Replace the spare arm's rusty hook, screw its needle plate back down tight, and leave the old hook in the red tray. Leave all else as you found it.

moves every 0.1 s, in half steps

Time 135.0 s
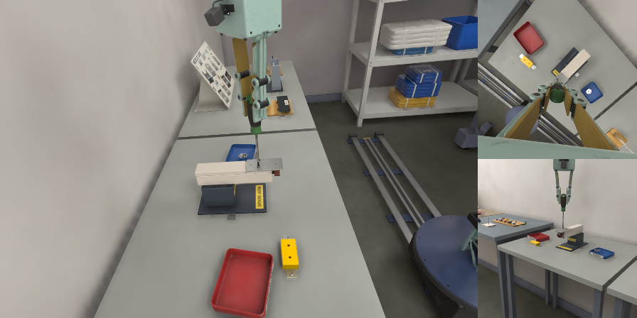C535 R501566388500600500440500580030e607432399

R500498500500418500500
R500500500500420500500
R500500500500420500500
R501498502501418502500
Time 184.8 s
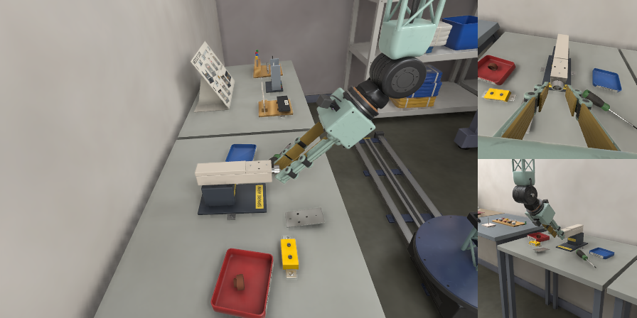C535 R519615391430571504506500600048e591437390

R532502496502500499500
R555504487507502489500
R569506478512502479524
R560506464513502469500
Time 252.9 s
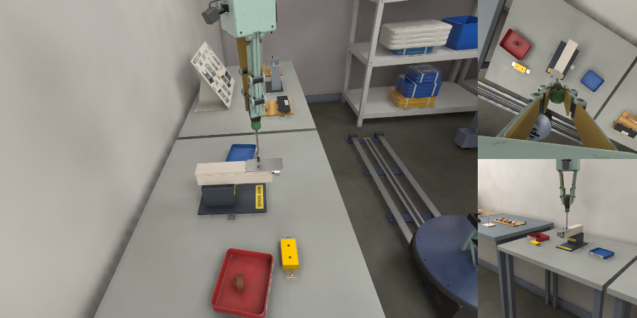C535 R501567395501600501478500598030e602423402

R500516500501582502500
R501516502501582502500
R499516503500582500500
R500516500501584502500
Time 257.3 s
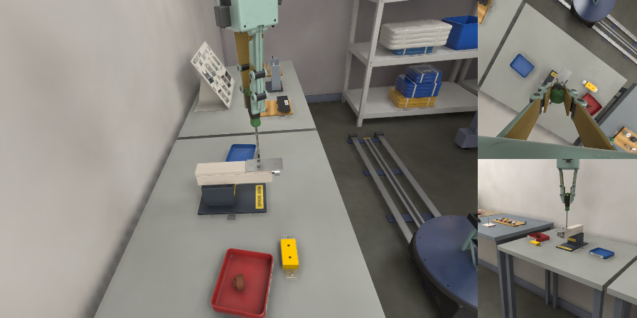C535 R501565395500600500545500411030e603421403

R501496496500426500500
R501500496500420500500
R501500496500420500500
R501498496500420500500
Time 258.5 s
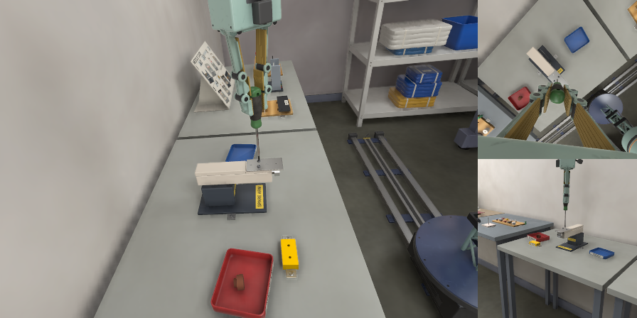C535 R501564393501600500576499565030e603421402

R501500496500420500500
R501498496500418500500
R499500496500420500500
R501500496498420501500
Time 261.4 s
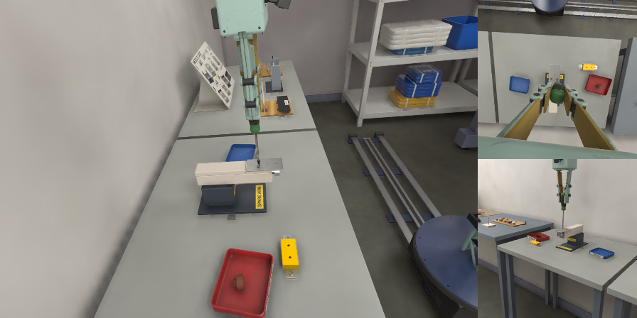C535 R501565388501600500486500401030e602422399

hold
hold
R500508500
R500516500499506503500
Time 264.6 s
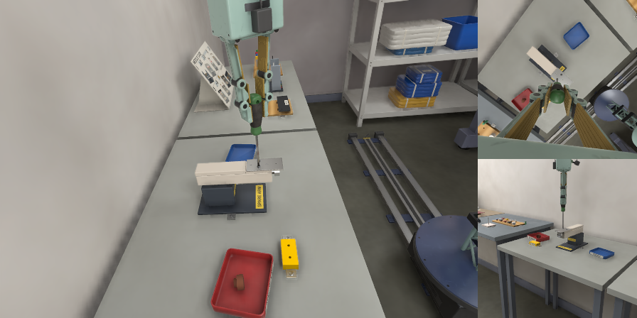C535 R501567388500600500589499545030e602423399

R500504500498584501500
R500504500498582501500
R499504498500582500500
R497504499500584500500
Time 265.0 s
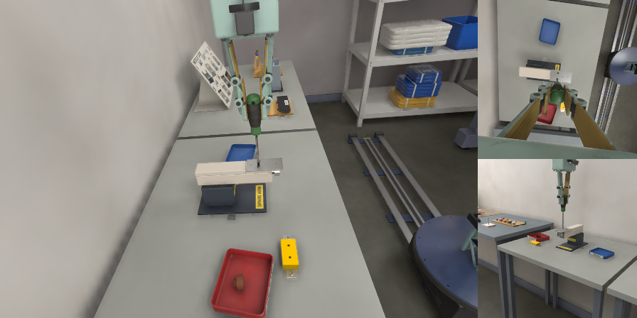C535 R501567388500600500599500485030e602423399

R498504501500584500500
R498504501498584501500
R498504501498582501500
R498504501500584500500
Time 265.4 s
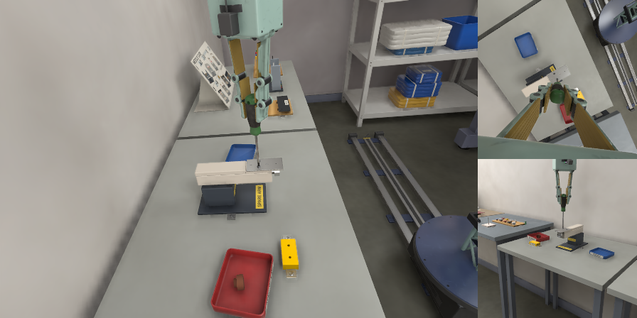C535 R501567388500600500571500430030e602423399

R498504501500584500500
R500504500501572502500
R500504500498542501500
R500504500500514500500
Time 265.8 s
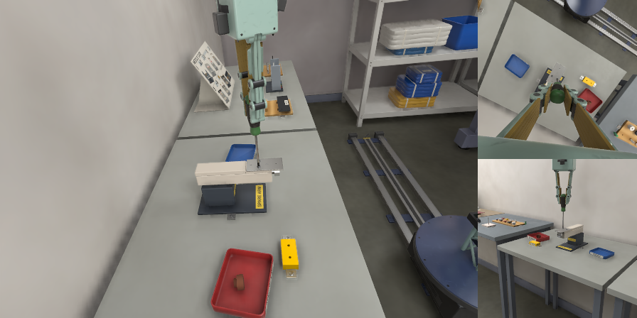C535 R501567388500600500530500405030e602423399

hold
hold
R500498500
R498494501500494500500
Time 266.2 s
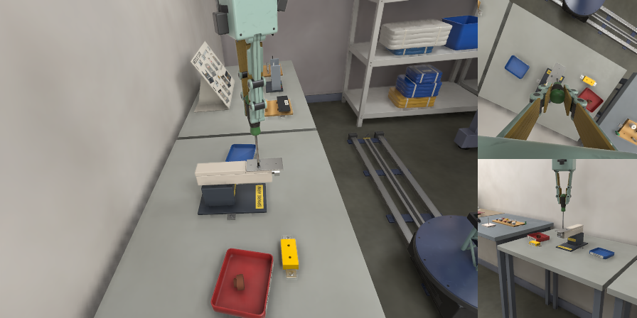C535 R501567388500600500529500404030e602423399

R500492500500466500500
R500496500500436500500
R500500500500422500500
R500500500500420500500
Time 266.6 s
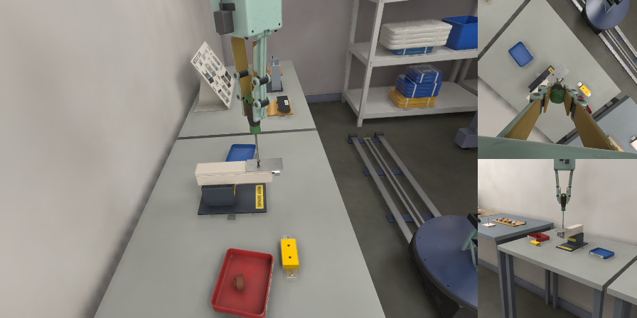C535 R501566388500600500558500419030e602422399

R502498499500418500500
R502498499500420500500
R500500500500420500500
R500500500500418500500
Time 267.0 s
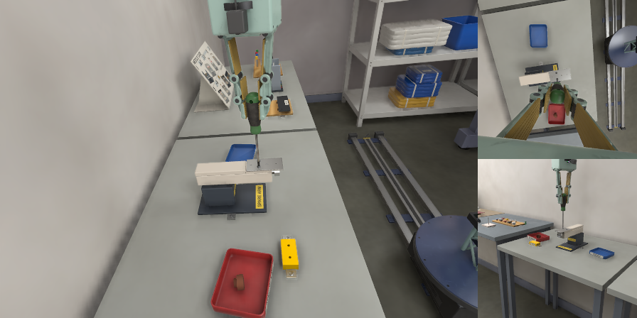C535 R501566388500600500594500466030e602422399

R500500500500418500500
R500498500500420500500
R500498500500420500500
R501498502500418500500
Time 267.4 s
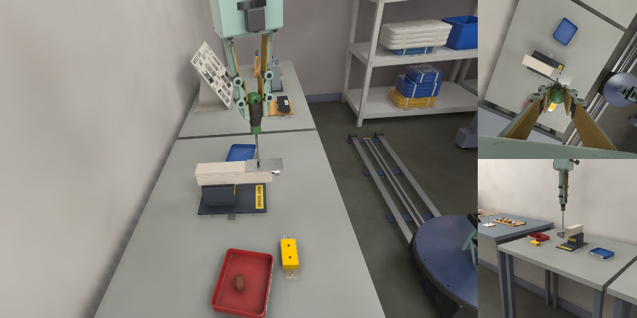C535 R501566388500600500594500534030e603422399

R501500502500420500500
R500500500500420500500
R500500500500418500500
R500498500500418500500
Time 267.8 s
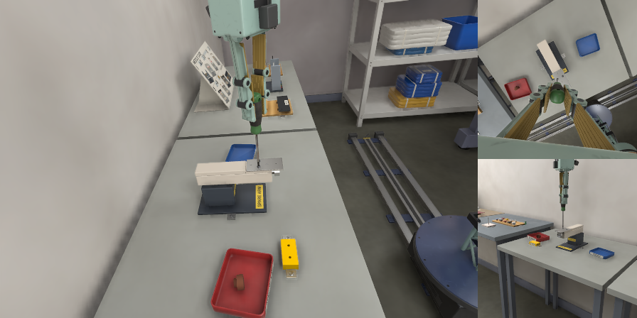C535 R501566388500600500558500582030e603422399

R501498502500418500500
R500500500500420500500
R500500500500420500500
R500500500500418500500
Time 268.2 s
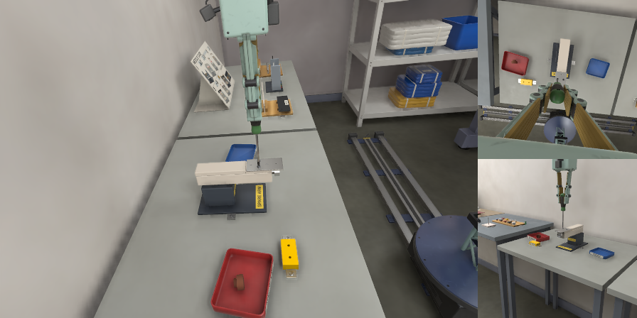C535 R501566388500600500500500600030e603422399

R500500500500418500500
R498500501500420500500
R498500501500420500500
R500498500500418500500
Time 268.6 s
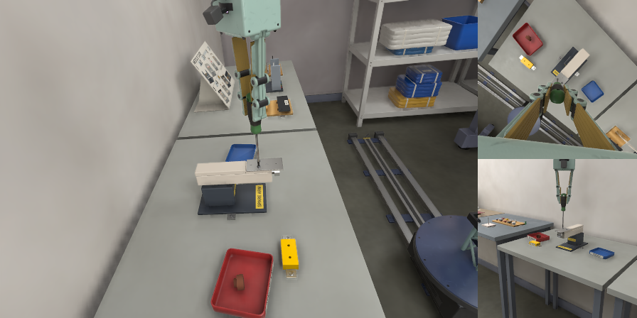C535 R501566388500600500443501582030e602422399

R500498500501418502500
R500500500501418502500
R500500500500420500500
R498500501500420500500
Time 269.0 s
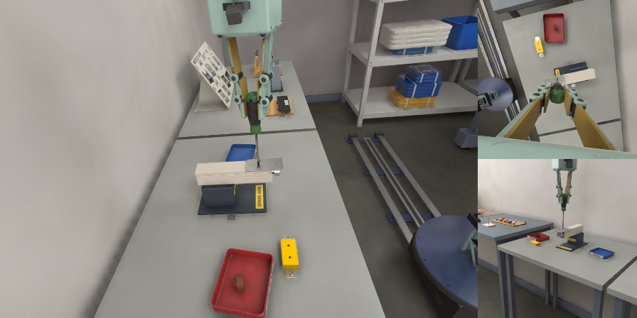C535 R501566388500600500406500534030e602422399

R498498501500418500500
R500500500500418500500
R500502500500430500500
R500508500500460500500
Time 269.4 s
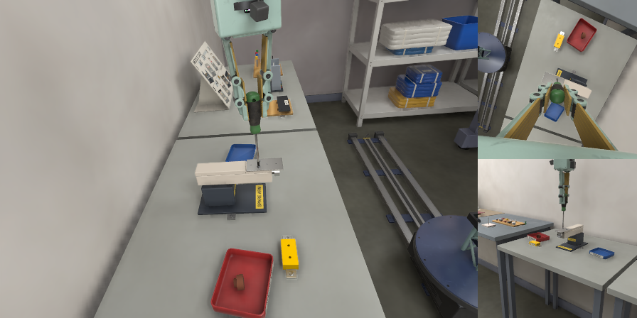C535 R500566389500600500403500477030e602422399

R500512500500498500500
R500510500500540500500
R500508500500570500500
R500508500500580500500
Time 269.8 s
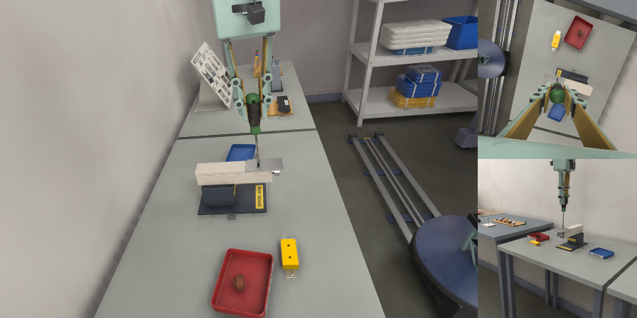C535 R500567389500600500400500498030e602423399

R502508499500582500500
R502508499500584500500
R502508499500584500500
R500508500500584500500
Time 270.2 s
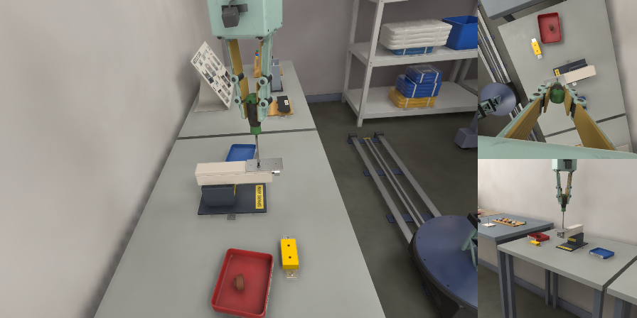C535 R501567388500600500417500556030e602423399

R501508502498582501500
R501508502498582501500
R500508500500584500500
R501508497500584500500
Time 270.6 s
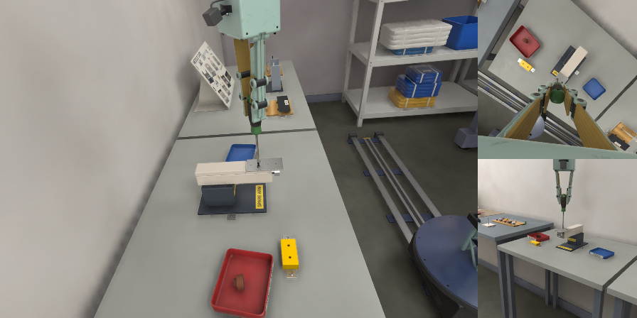C535 R501567389500600500464500593030e602423399

R501508497500584500500
R500508500498584501500
R500508500497584499500
R500508500498584501500
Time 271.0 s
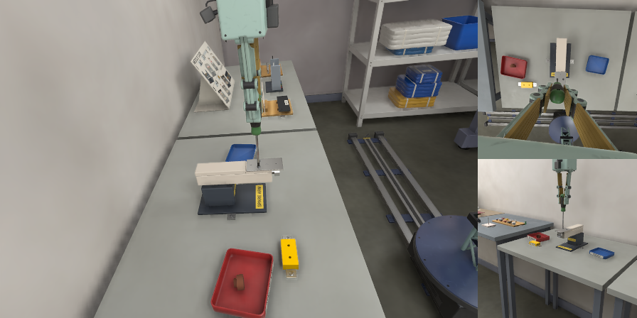C535 R501567388500600500524500597030e602423399

R502508499500582500500
R499508498500582500500
R500508500499584498500
R500508500498584501500
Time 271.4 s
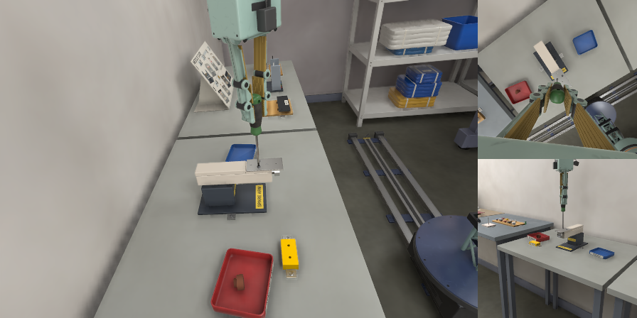C535 R501567388500600501570499572030e602423399

R500508500498584501500
R499508498500584500500
R499508498500582500500
R500508500498582501500
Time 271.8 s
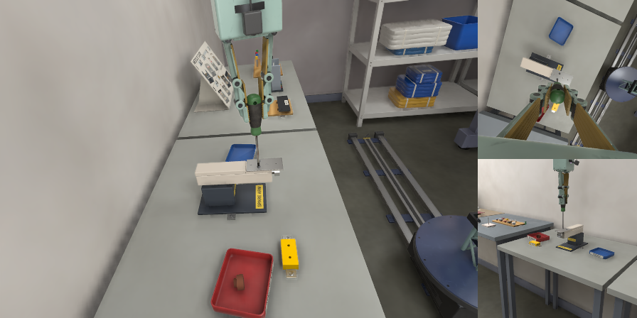C535 R501567388500600501599500511030e602423398

R501508502498584501500
R500508500498584501500
R499508498500584500500
R499508498500584500500
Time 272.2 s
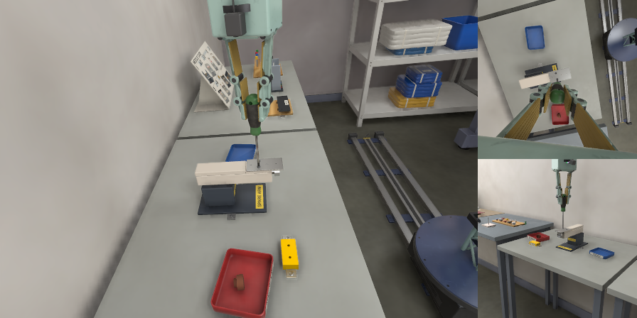C535 R501567388500600500587500451030e602423399

R500508500498582501500
R501508502498582501500
R499508503498584501500
R498508501500568500500
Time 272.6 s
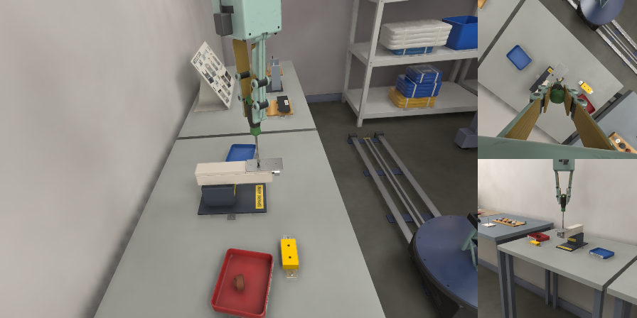C535 R501567388500600500544500410030e602423399

R500508500500536500500
hold
hold
R500502500
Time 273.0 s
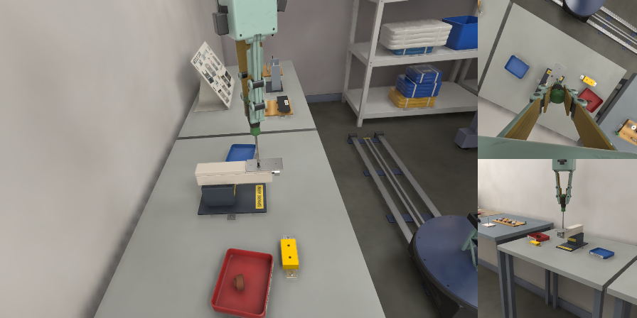C535 R501567388500600500530500405030e602423399

R500496500500496500500
R500494500500468500500
R500494500498436501500
R500498500500422500500
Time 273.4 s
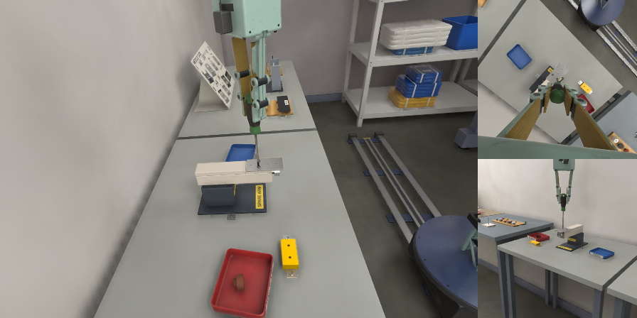C535 R501566388500600500558500419030e602422399

R500500500500420500500
R502500499500420500500
R503500501500418500500
R500498500500418500500
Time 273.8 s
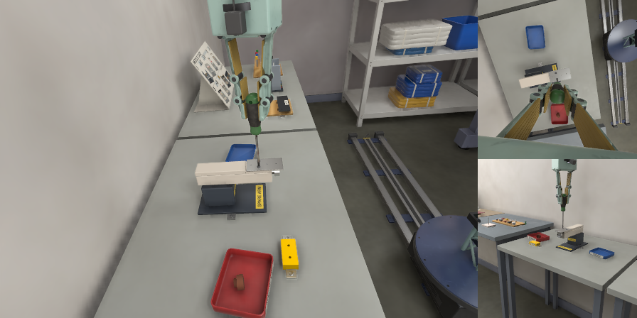C535 R501566388500600500594500467030e602422399

R500498500500420500500
R500500500500420500500
R500500500500420500500
R500498500500418500500
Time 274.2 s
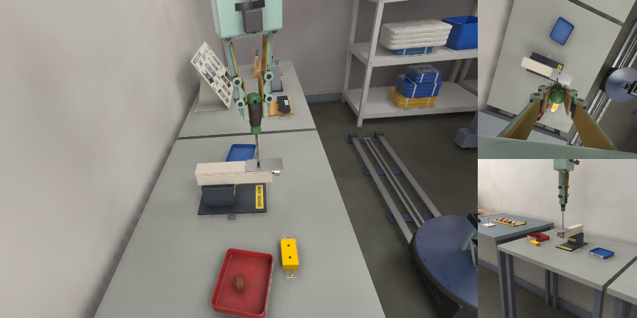C535 R501566388500600500596500527030e602422399

R501498502500418500500
R501500502500420500500
R500500500500420500500
R500500500500418500500
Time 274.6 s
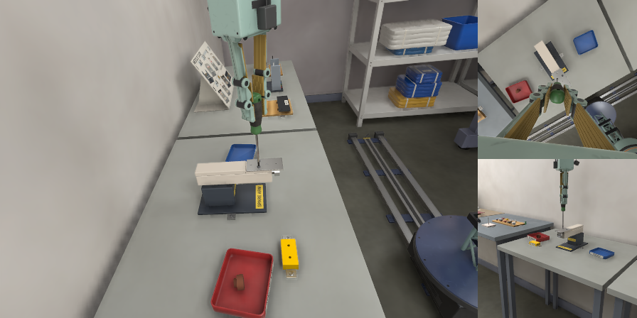C535 R501566388500600500564500577030e602422399

R500500500500418500500
R500500500500420500500
R500500500500420500500
R500498500500418500500
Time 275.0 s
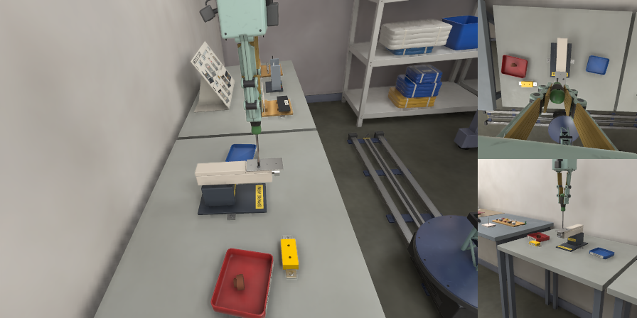C535 R501566388500600500515500599030e602422399

R498500501500418500500
R498500501500420500500
R501500502500420500500
R501498502501418502500
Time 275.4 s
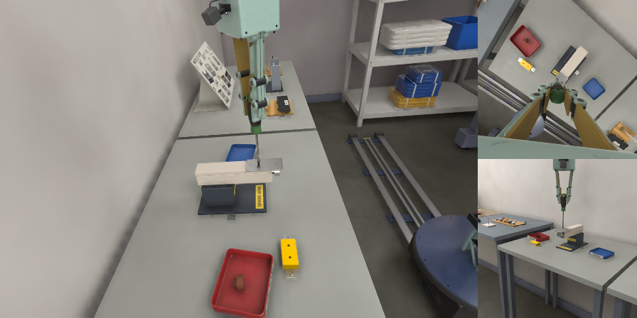C535 R501566389500600500449500586030e602423399

R500498500501418502500
R499500498500420500500
R499500498500420500500
R500500500500418500500
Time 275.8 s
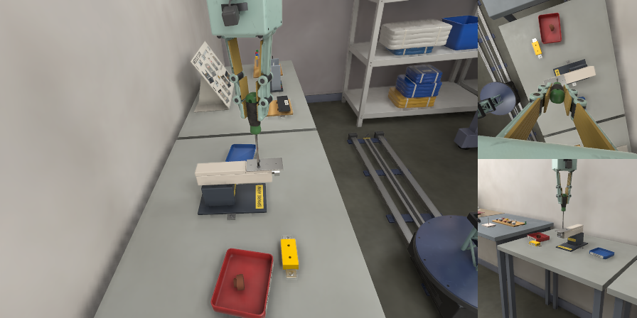C535 R501566388500600500409500541030e602422399

R500498500500418500500
R498500501500420500500
R500500500500420500500
R500502500500428500500
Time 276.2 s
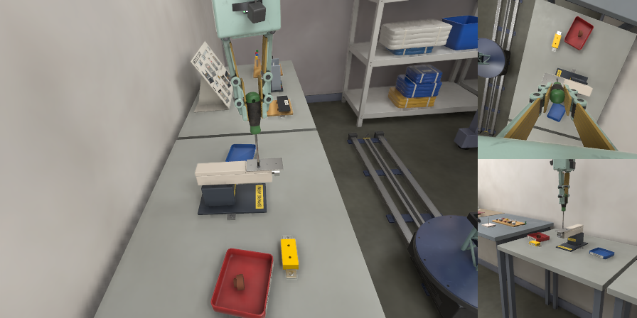C535 R501566388500600500402500482030e602422399

R500508500500458500500
R500512500500498500500
R500508500500540500500
R500508500500570500500
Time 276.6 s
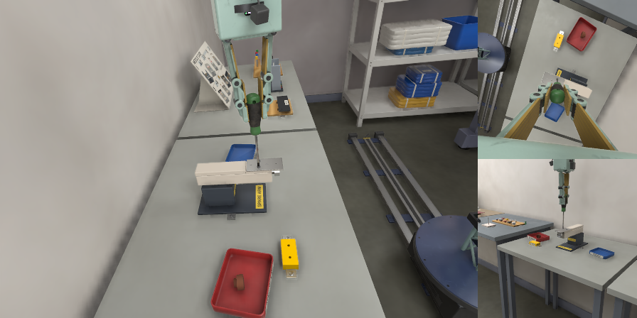C535 R501567388500600500401500490030e602423399

R500508500500582500500
R500508500498584501500
R502508499498584501500
R500508500500582500500
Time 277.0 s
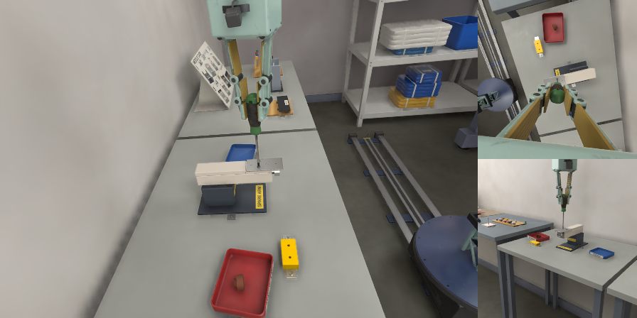C535 R501567389500600500413500549030e602423399

R500508500500584500500
R500508500498584501500
R501508502498582501500
R500508500498584501500
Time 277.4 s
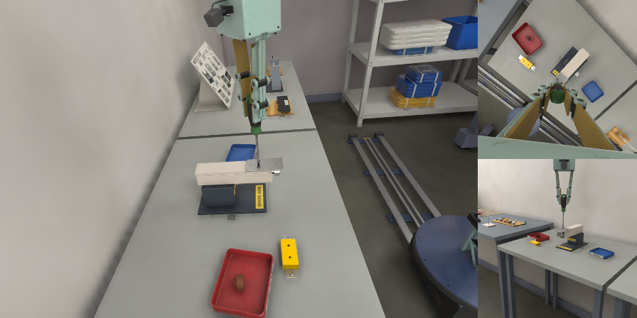C535 R501567389500600500456500590030e602423399

R502508499500584500500
R501508497500584500500
R500508500500584500500
R500508500498582501500
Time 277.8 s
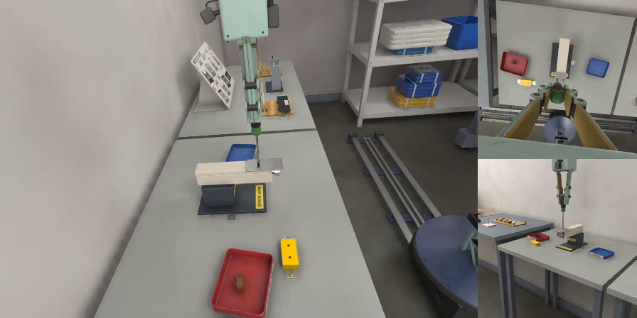C535 R501567388500600500516500599030e602423399

R500508500498582501500
R500508500498584501500
R499508498500584500500
R500508500500584500500
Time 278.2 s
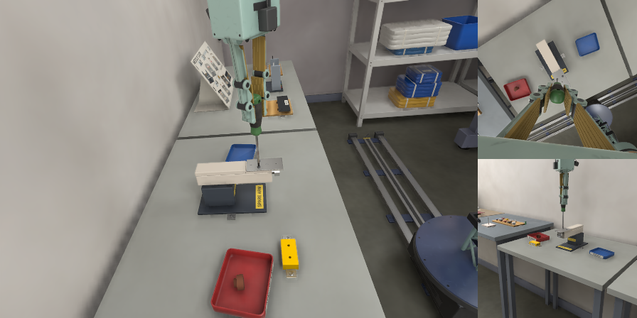C535 R501567388500600500570500571030e602423399

R502510499500584500500
R500510500498584501500
R500510500498582501500
R500510500500582500500
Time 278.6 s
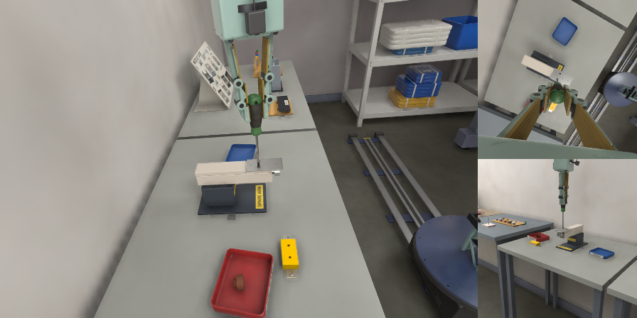C535 R501567388500600500598500519030e602422399

R497510499500584500500
R500510500500584500500
R500510500498584501500
R500510500498584501500
